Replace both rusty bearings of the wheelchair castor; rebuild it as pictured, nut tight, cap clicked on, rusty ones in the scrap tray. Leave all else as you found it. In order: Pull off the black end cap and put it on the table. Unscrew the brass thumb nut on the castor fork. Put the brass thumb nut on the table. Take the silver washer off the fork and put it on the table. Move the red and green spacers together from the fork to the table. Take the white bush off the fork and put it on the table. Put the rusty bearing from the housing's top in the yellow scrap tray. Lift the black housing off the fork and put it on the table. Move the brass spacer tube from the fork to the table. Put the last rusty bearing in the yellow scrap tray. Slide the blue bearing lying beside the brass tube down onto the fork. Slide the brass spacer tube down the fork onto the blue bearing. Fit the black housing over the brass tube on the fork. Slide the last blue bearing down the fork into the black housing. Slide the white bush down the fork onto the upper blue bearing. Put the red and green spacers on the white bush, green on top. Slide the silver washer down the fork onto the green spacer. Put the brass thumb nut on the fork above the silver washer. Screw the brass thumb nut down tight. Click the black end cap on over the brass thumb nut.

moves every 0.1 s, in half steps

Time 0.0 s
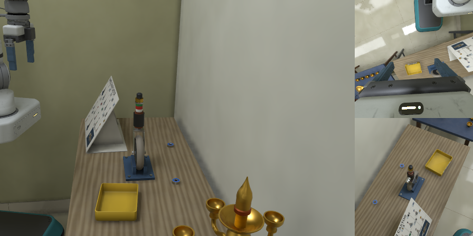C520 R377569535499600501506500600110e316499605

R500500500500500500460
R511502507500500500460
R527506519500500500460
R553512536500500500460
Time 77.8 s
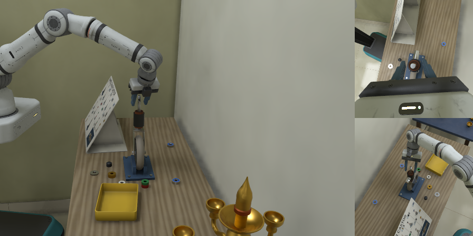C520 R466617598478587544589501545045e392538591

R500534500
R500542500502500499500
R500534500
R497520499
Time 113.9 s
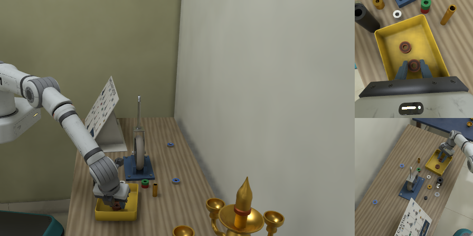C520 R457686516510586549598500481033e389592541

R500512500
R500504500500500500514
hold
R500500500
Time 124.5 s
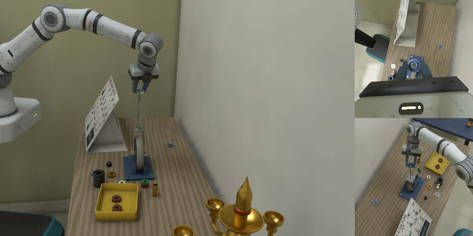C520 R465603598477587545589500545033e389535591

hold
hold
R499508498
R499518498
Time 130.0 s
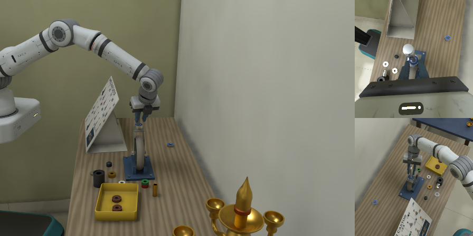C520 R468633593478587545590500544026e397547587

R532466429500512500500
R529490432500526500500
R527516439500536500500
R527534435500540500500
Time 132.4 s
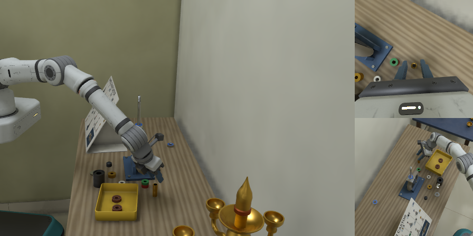C520 R490672543533586538576500435035e399577560

R498500501
hold
hold
R500512500
R500526500
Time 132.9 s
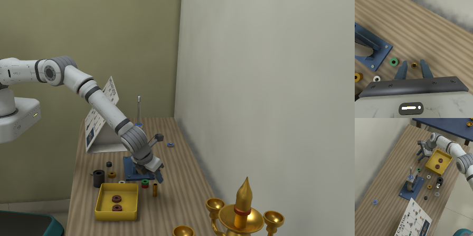C520 R490674543533586538576500435035e399577560

R500542500
R500546500
R498540501
R498526501500500500465
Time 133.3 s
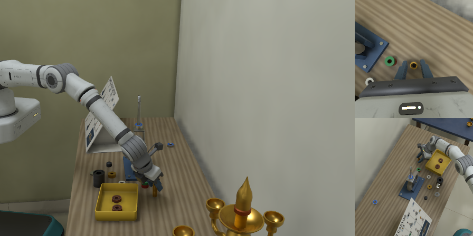C520 R490682543533586538576500435035e400583559

R500512500
R500506500
hold
hold
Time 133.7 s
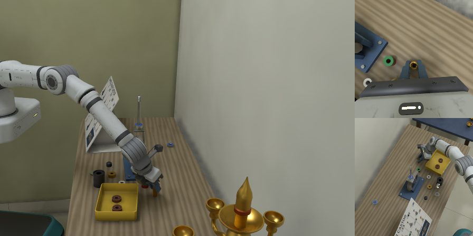C520 R490684543533586538576500435018e400585559

hold
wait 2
R500478500
R499452503
R497418509
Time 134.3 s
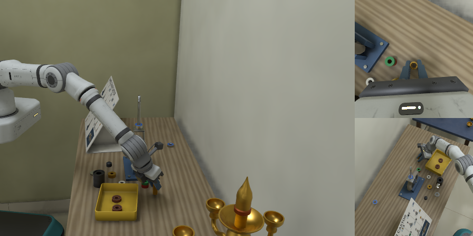C520 R490679543533586538576500435018e400581559

R493402517500498500500
R490402522500486500500
R487414525500472500500
R486414530500462500500
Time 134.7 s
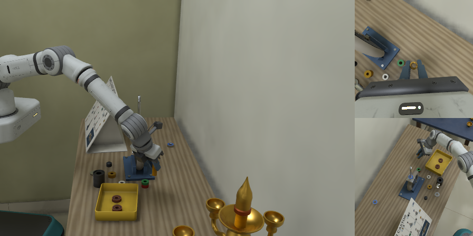C520 R488663547531586540579500439018e397567562

R484404536500460500500
R480396542500460500500
R479396547501460502500
R478398549501460502500
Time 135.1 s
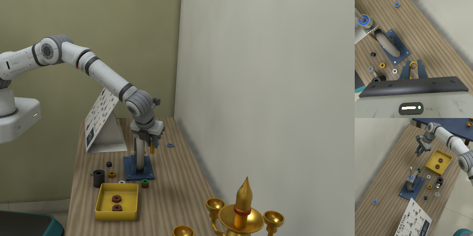C520 R485643554519587546593499463018e395558566

R477402552500460500500
R473406555500460500500
R473410561500460500500
R473412565501462502500
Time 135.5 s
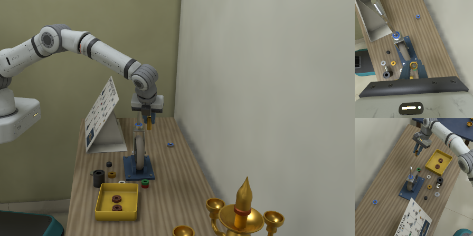C520 R480624565505587550600500491018e393549573

R469414573501462502500
R466418578500462500500
R463422583500462500500
R465432580500460500500
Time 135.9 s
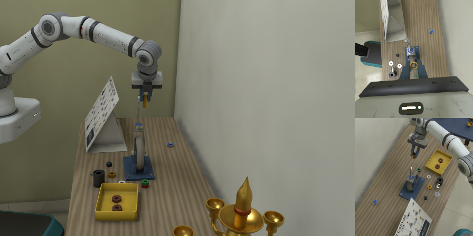C520 R473604582490587549598499521018e391540582

R467446574501462502500
R474464563501468502500
R478478551501476502500
R484498536
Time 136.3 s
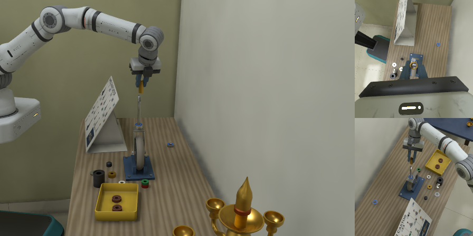C520 R467596594480587545591500541018e389535589

R490514522500496500500
R495516512
hold
hold
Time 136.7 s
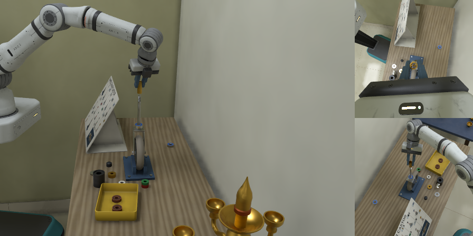C520 R465598598478587544590500545018e388534591

hold
R499508498
R499520498
R499534498
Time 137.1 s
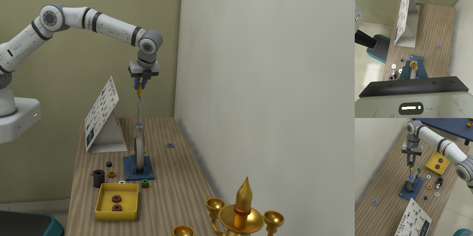C520 R465601598478587545590500544018e388534591

R499544498
R500562500
R500576500
R500586500
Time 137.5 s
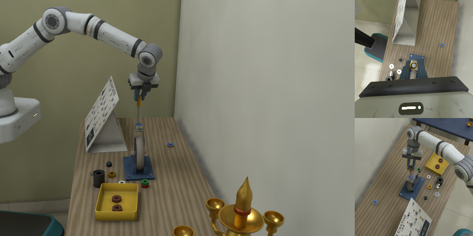C520 R465615598478587545590500544018e390537590

R500586500
R500580500
R502570499
R500550500
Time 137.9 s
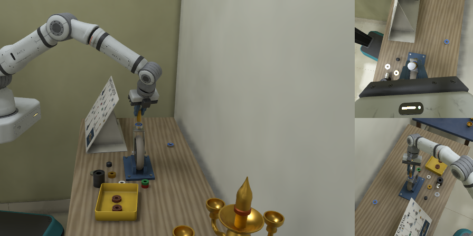C520 R465630598478587545590500544018e394542590

R499530498
R499512498
R500506500500500500517
hold
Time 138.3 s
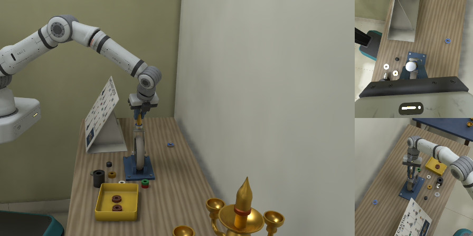C520 R465633598478587545590500544018e395544589

hold
hold
hold
hold
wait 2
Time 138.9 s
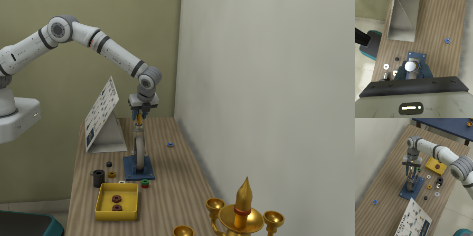C520 R466633598478587545590500544035e395544589

R504486486
R510474472500500500527
R511468457
R505474448
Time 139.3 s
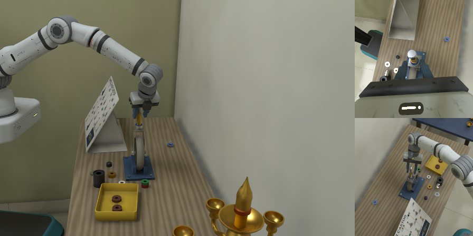C520 R467629593478587545590500544040e395545587

R484498438
R460526433
R442548437
R436558443
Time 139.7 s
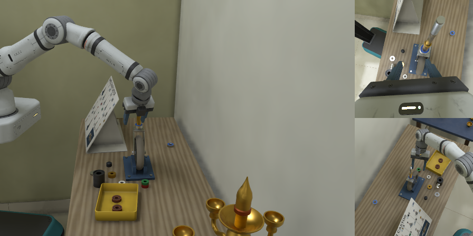C520 R461633580478587545590500544062e393544581

R435566447
R432566446
R432566446
R433564448
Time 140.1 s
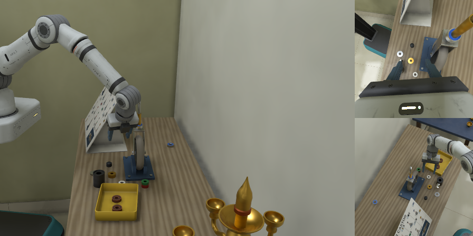C520 R449645571478586545590500544062e389543574

R436568449
R439572452
R447576458
R458574467
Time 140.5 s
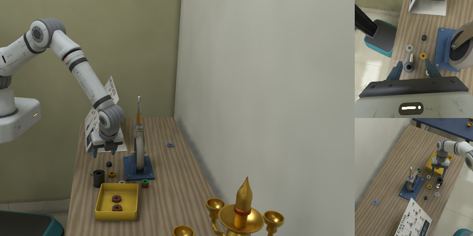C520 R435661560478586545590500544062e388546566

R474560479
R489540491
R497522497
R500510500
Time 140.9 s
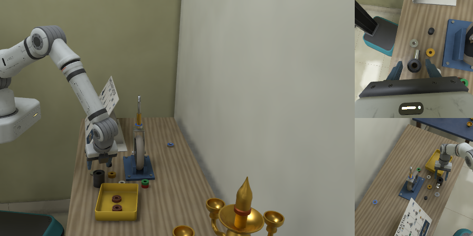C520 R431670557478586545590500544062e389551562

hold
hold
hold
R500510500
R500524500
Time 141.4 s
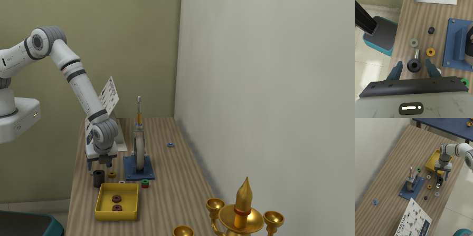C520 R431671557478587545590500544062e390552562

R500540500
R500546500
R500540500
R500526500500500500460
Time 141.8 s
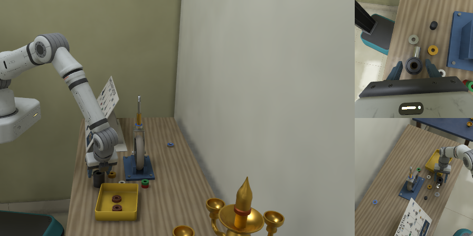C520 R431680557478586545590500544062e392558561

R500514500500500500460
R500506500500500500460
R500502500499500498460
R500500500499500498460
